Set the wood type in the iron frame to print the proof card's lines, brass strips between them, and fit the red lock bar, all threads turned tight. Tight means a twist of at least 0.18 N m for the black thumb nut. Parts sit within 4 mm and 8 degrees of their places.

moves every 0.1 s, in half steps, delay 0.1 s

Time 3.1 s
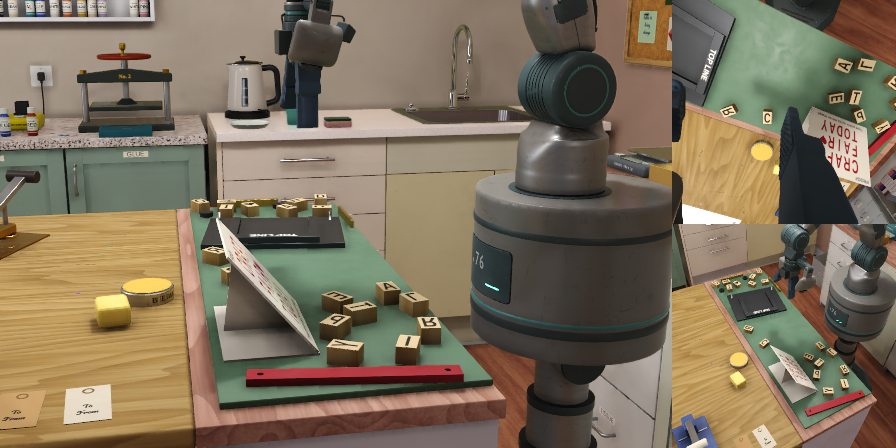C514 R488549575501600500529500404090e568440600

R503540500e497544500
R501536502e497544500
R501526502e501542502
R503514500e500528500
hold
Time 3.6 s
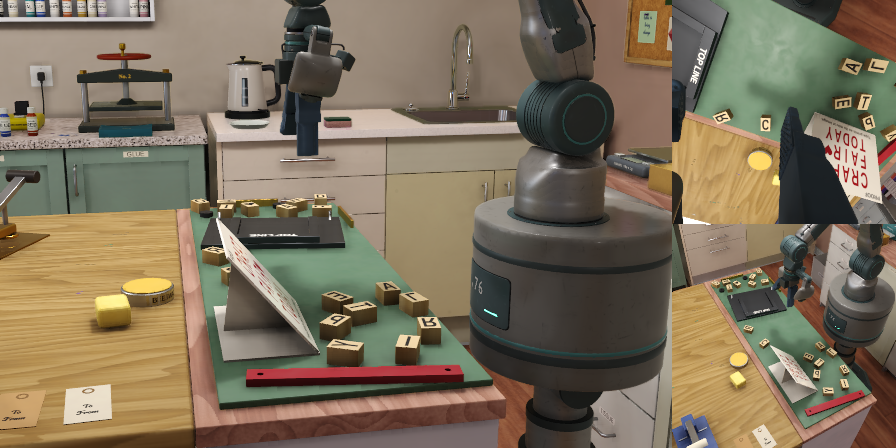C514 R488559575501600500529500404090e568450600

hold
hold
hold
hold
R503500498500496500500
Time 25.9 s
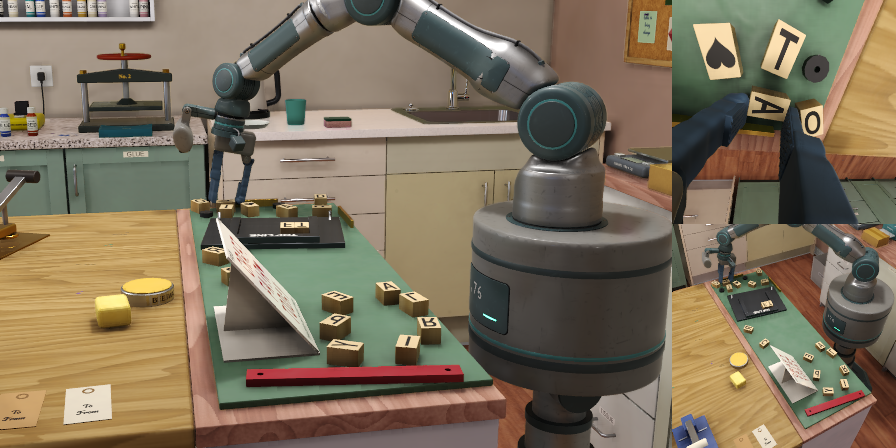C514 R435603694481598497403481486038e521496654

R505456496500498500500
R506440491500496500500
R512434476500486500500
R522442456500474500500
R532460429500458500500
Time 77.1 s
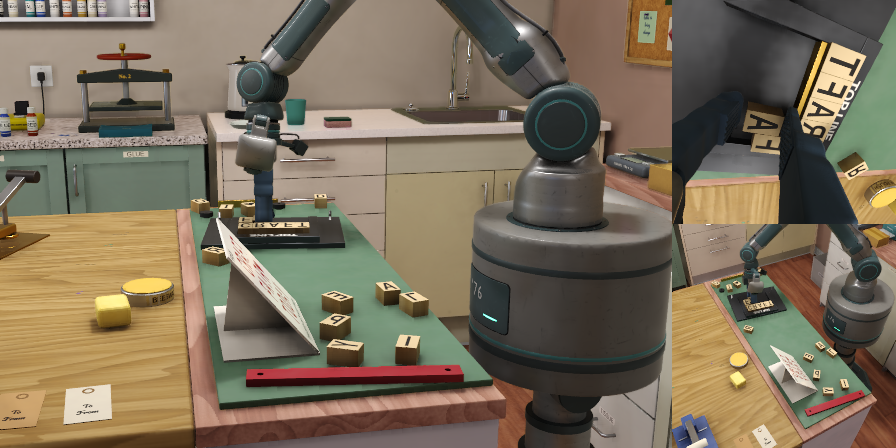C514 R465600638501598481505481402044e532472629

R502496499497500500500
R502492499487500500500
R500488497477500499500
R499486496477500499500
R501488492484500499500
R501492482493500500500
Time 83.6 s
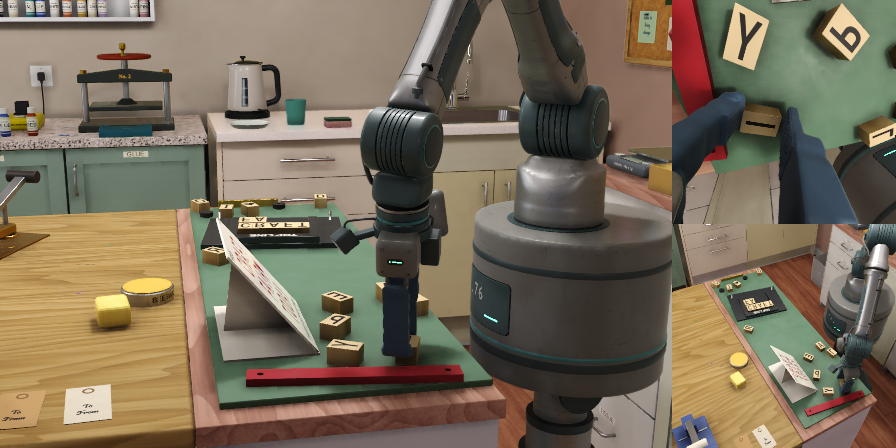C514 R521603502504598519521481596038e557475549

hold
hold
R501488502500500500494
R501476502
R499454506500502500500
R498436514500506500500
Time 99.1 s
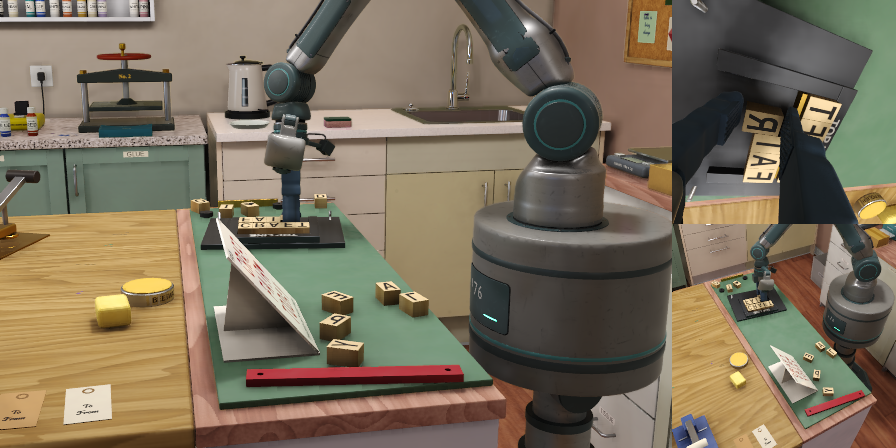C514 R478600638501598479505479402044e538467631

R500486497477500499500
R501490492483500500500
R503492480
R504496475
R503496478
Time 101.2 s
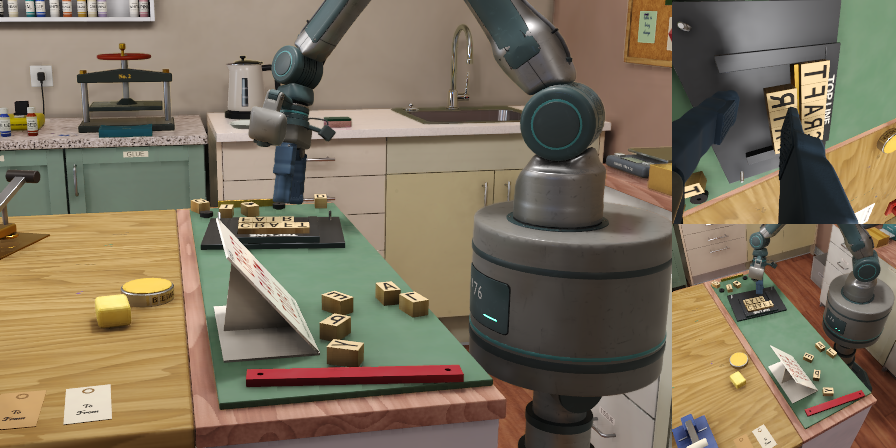C514 R472592646485595473453469417048e544464634

R466496568505600496500
R464498569505600496500
R464498569505600496500
R466496568502598496500
R466496568502596496500
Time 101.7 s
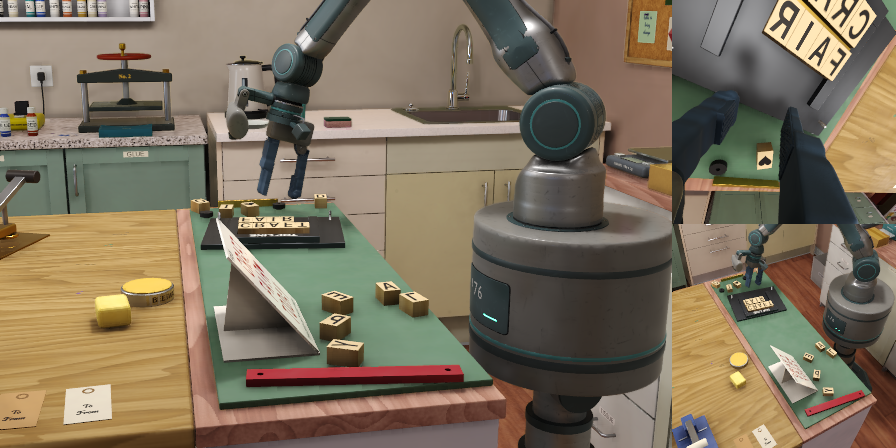C514 R462592665475597495404475487048e542466636

R464498566502596496500
R466498565501596494500
R466502565499596496500
R467510567499594496500
R473518555500580497500
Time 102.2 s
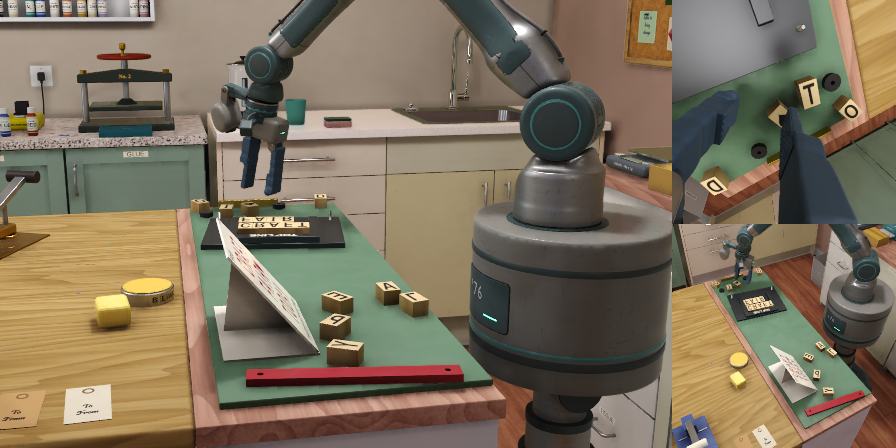C514 R452593683485598513428480566048e533475640

R481520542499562498500
R491514524500538500500
R497508512500518500500
hold
R502498499501502502500
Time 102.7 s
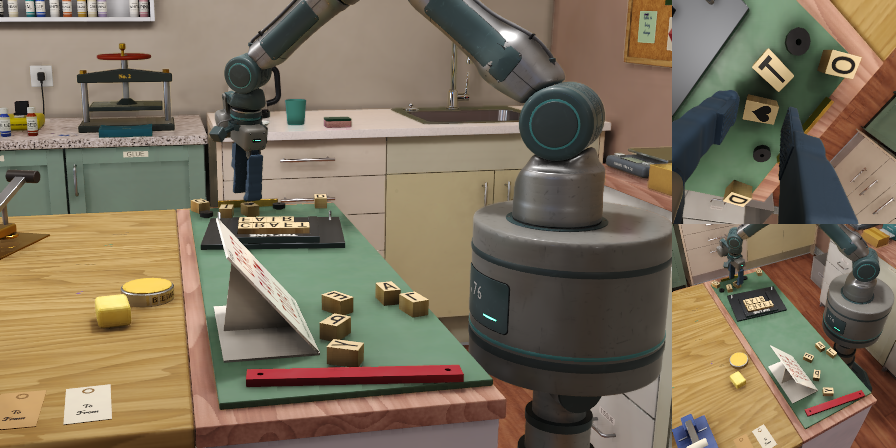C514 R449597689491598516452481586048e527481643

hold
hold
R502500499
R502502499
R502510499
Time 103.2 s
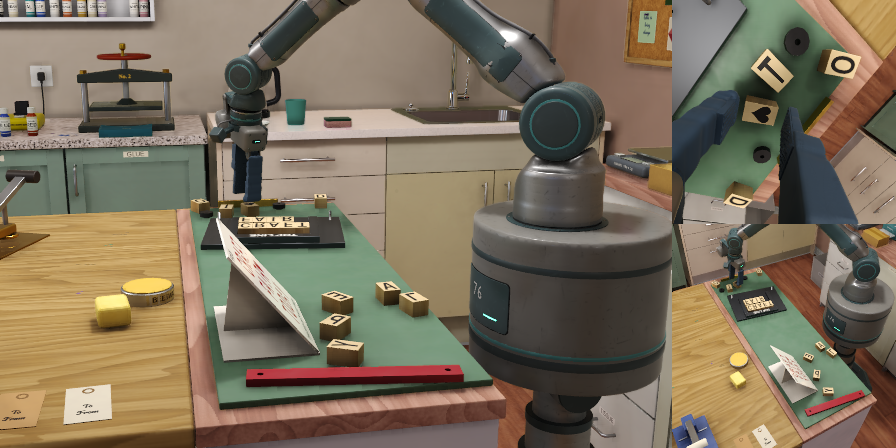C514 R449598689491598517453481586048e527481643

R503516498
R503520498
R502518499
R502512499
R503504500
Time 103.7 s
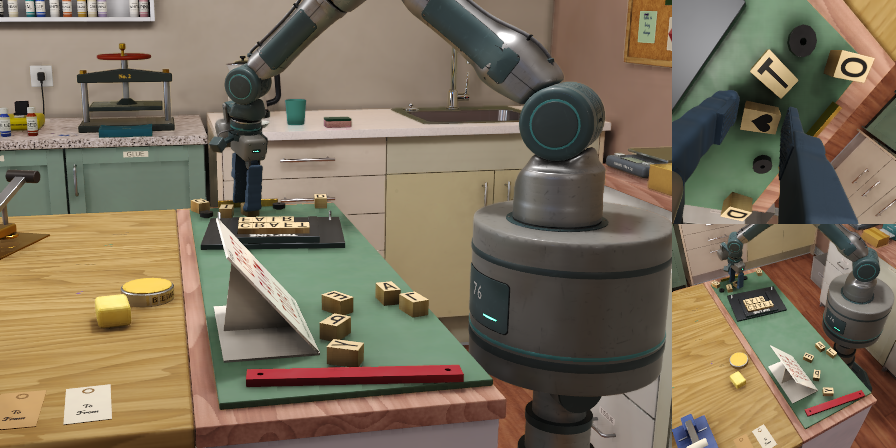C514 R449603689491598517453481586048e525484644

R504500499
hold
hold
R502496499500500500486
hold
hold
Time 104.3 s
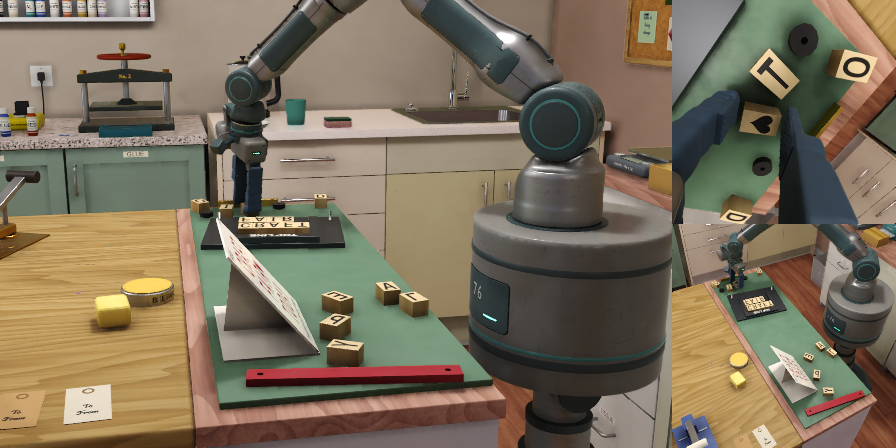C514 R449603689491598517453481586048e525484644

hold
hold
hold
R503498498500500500494
hold
hold
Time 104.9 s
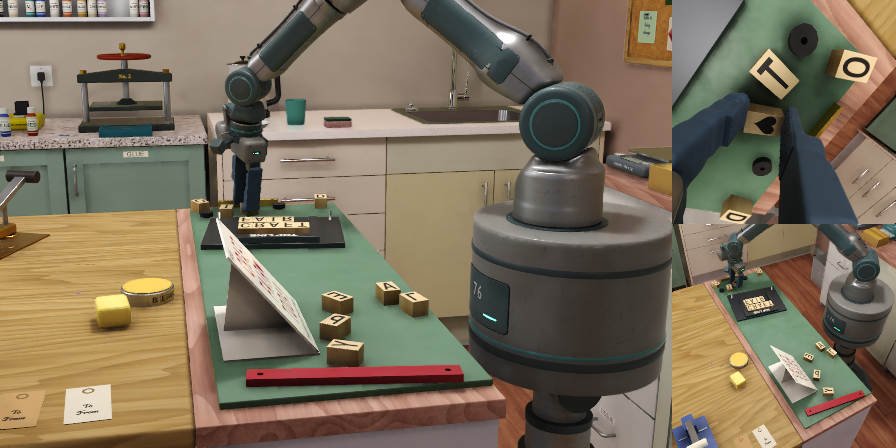C514 R449603689491598517453481586038e525484644

R503488498
R503476498
R503454498
R506438495500494500500
R514434485500476500500
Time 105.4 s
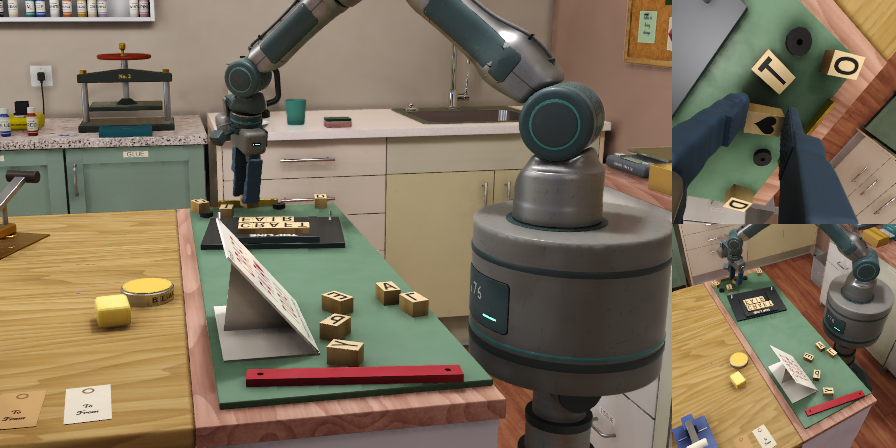C514 R449595689490598517451481585038e528480643

R521442472500458500500
R534462455500434500500
R543482441500414500500
R551494435500402500500
R552496432499398498500
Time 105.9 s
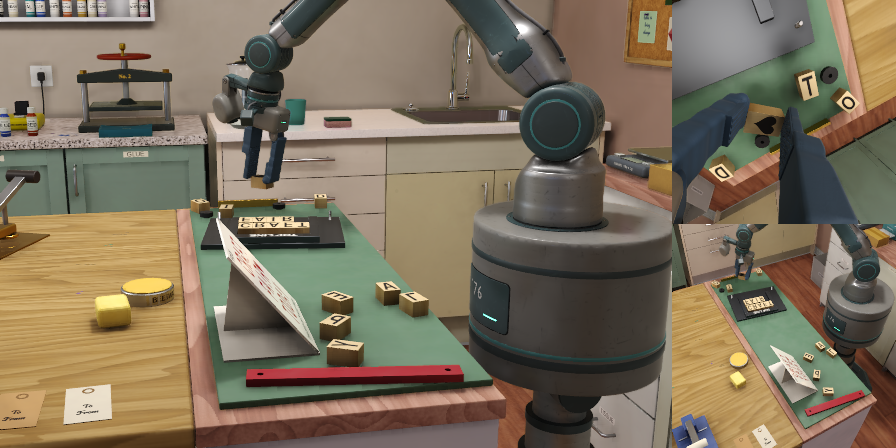C514 R458587676482598508410480538038e540468637

R552498432499396498500
R552498432499396498500
R552498432499396498500
R550498430499396498500
R550498430499396498500
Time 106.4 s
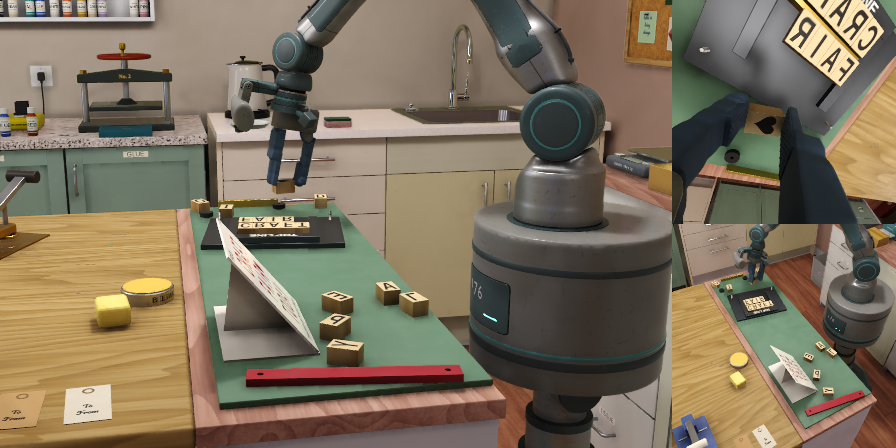C514 R471587659484598491417481448038e547462633

R550498430499396498500
R552506432499398498500
R550512436499402498500
R541518447499418498500
R530522460499438498500
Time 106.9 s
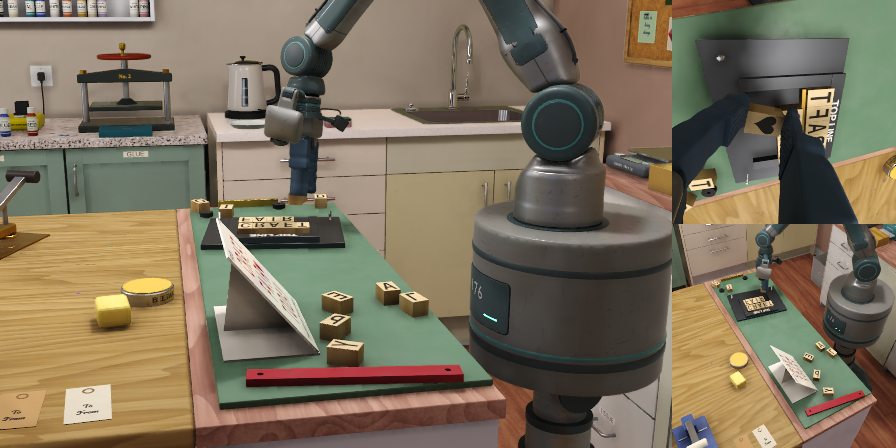C514 R484590642498598481488481403038e549460629

R519518476500464500500
R510508490500484500500
R505500496
hold
hold
hold
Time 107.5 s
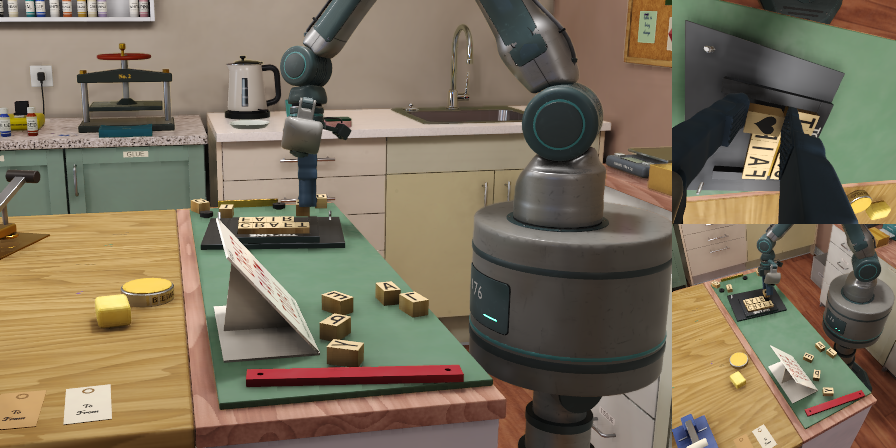C514 R486593639501598481505481402038e547461628

R502500499
R502504499
R502506499
R503508498
R502508499
R499508498
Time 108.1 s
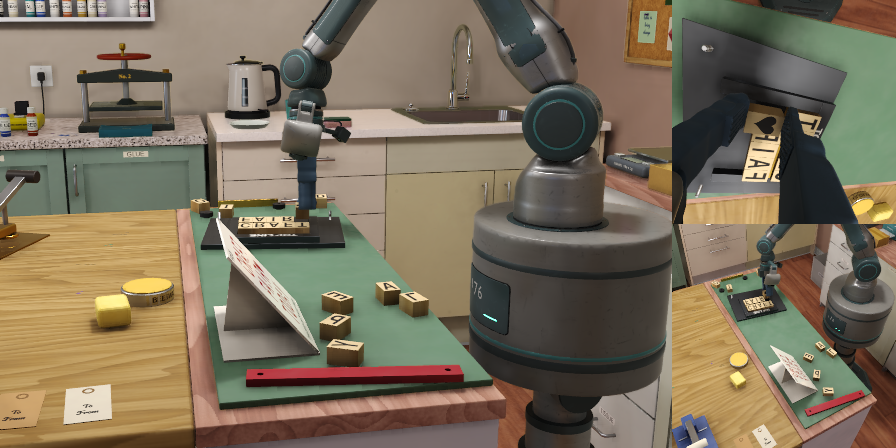C514 R486595639501598481505481402038e546461628

R496506498
R496504498
R499504498
R500506500
R500510500
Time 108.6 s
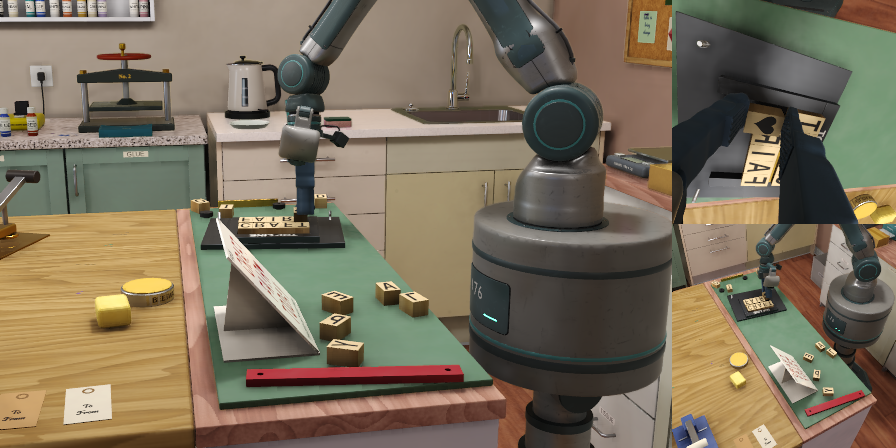C514 R485597639502598481505481402038e544463629

R500510500
hold
hold
hold
R502502499
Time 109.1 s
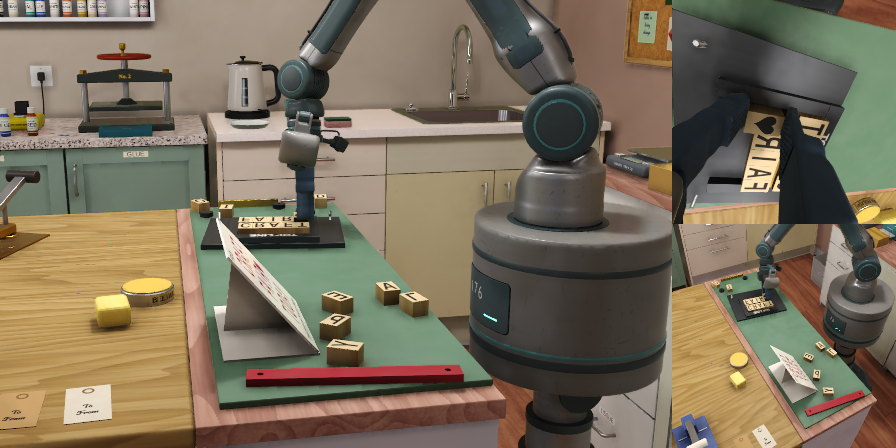C514 R485599639502598481505481402038e543464629

R502508499500500503510
R500506500500500503506
hold
R503498498500500500500
hold
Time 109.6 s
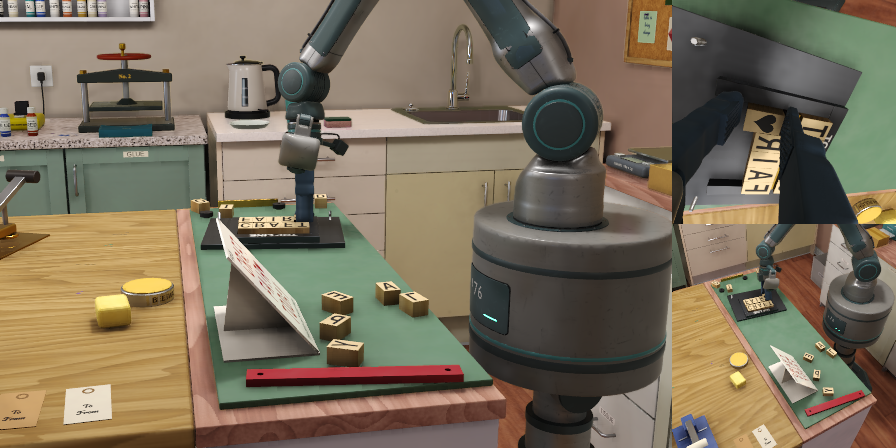C514 R485600639501598481505481402044e542464630

hold
R502496499
R502492499489500498500
R500486497477500499500
R500486497477500499500
R501490492484500499500
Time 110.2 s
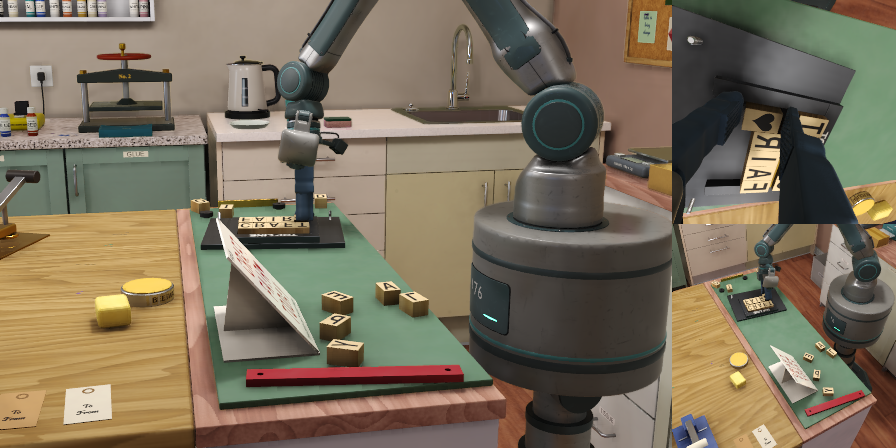C514 R484599639501596471505471404044e541465633

R501494482493500500500
R504496475
R503498478
R502498486
hold
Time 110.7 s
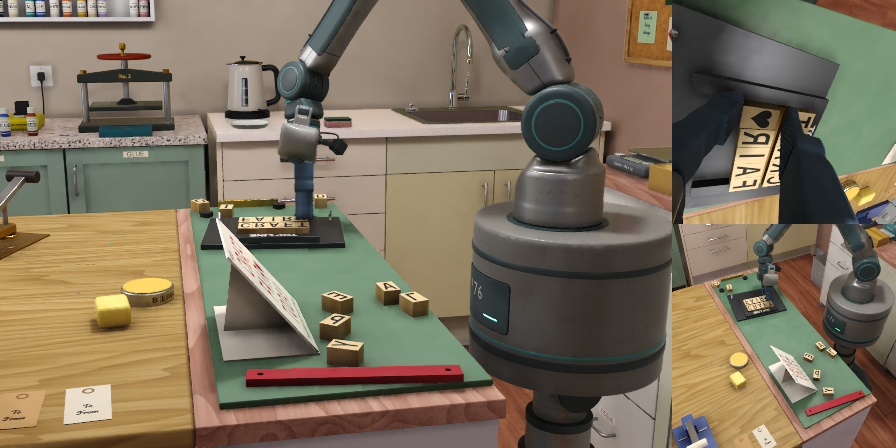C514 R484598634502594466505466406045e541465632

hold
R502496499
R502496503
R502492503
R502488503
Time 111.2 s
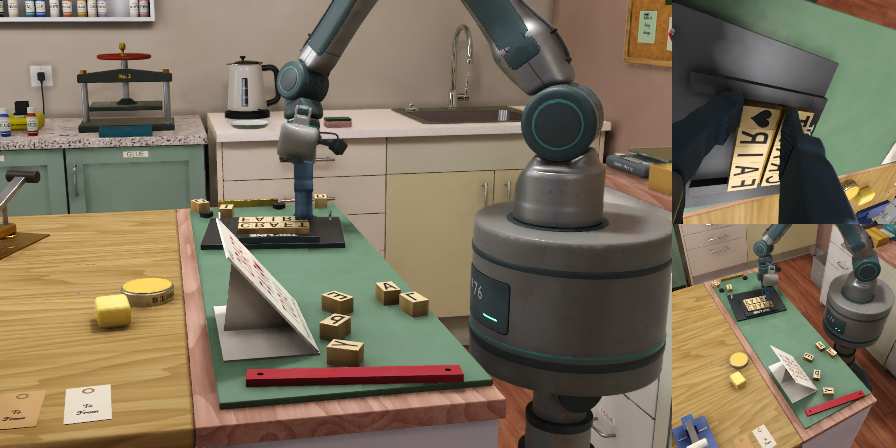C514 R484598635502594466505466406044e541465632

R496482511500498500500
R489480526500498500469
R477486552500498500500
R464492576503496500500
R456496595503494500500
